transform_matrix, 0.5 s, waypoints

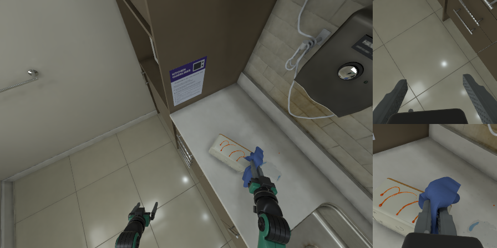R 361 -296 228, 80 -22 -55, -26 -97 0, 8. L 204 200 16, 39 0 -92, 0 -100 0, 80. Base. Camera 262 -1 840, 44 -1 -90, -2 -100 0
right matrix: 0.535 -0.260 0.804 0.361 -0.144 -0.966 -0.216 -0.296 0.832 0.000 -0.554 0.228; gripper: 0.008
left matrix: 0.921 -0.002 0.391 0.204 -0.002 -1.000 -0.002 0.200 0.391 0.001 -0.921 0.016; gripper: 0.080
base: 0.000 0.000 0.000

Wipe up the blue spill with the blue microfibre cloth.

right matrix: 0.496 0.002 0.868 0.378 0.001 -1.000 0.002 -0.190 0.868 -0.001 -0.496 0.260; gripper: 0.004
left matrix: 0.917 -0.002 0.399 0.204 -0.002 -1.000 -0.002 0.200 0.399 0.001 -0.917 0.016
base: 0.000 0.000 0.001
